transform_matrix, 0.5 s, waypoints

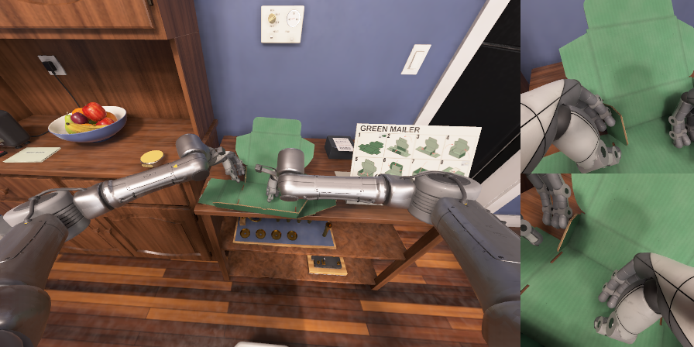R 641 5 823, -20 21 -96, 98 -5 -22, 21, tips 15 31 134, 25 69 136, 7 69 135, -11 69 131. L 698 130 871, -10 -47 -87, -99 11 6, 31, tips 15 -27 134, 25 -73 135, 7 -75 135, -11 -75 131. Base. Camera 161 8 1365, 75 5 -66, 7 -100 0
right matrix: 0.094 0.975 -0.201 0.641 0.976 -0.050 0.212 0.005 0.197 -0.216 -0.956 0.823; gripper: 0.021; thumb: 0.015 0.031 0.134; index: 0.025 0.069 0.136; middle: 0.007 0.069 0.135; ring: -0.011 0.069 0.131
left matrix: -0.064 -0.993 -0.102 0.698 -0.875 0.105 -0.473 0.130 0.481 0.059 -0.875 0.871; gripper: 0.031; thumb: 0.015 -0.027 0.134; index: 0.025 -0.073 0.135; middle: 0.007 -0.075 0.135; ring: -0.011 -0.075 0.131
base: 0.000 0.000 0.000

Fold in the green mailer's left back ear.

right matrix: 0.102 0.969 -0.226 0.639 0.973 -0.050 0.224 0.002 0.206 -0.243 -0.948 0.807; gripper: 0.030; middle: 0.006 0.084 0.141; ring: -0.012 0.089 0.134
left matrix: -0.100 -0.994 -0.041 0.708 -0.850 0.107 -0.516 0.165 0.518 -0.017 -0.855 0.867; gripper: 0.032; index: 0.025 -0.075 0.135; middle: 0.007 -0.074 0.135
